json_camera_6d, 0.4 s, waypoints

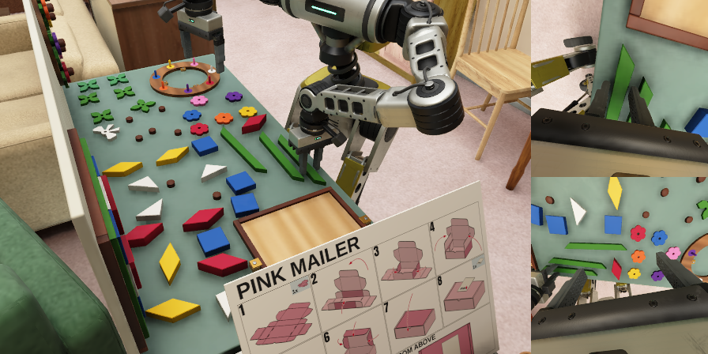R -155 -293 1075, 0 76 65, -74 -44 51, 110. L 116 -27 1118, 0 76 65, -89 30 -35, 31. Base. Camera 731, 0 -76 -65
{"right": {"position": [-0.155, -0.293, 1.075], "rotation": [-0.673, 0.481, -0.562, -0.739, -0.442, 0.508], "gripper": 0.110}, "left": {"position": [0.116, -0.027, 1.118], "rotation": [0.460, 0.578, -0.674, -0.888, 0.297, -0.352], "gripper": 0.031}, "base": [0.000, 0.000, 0.000]}

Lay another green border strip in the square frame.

{"right": {"position": [-0.155, -0.293, 1.075], "rotation": [-0.673, 0.481, -0.562, -0.739, -0.442, 0.508], "gripper": 0.110}, "left": {"position": [0.116, -0.030, 1.116], "rotation": [0.460, 0.578, -0.674, -0.888, 0.297, -0.352], "gripper": 0.001}, "base": [0.000, 0.000, 0.000]}
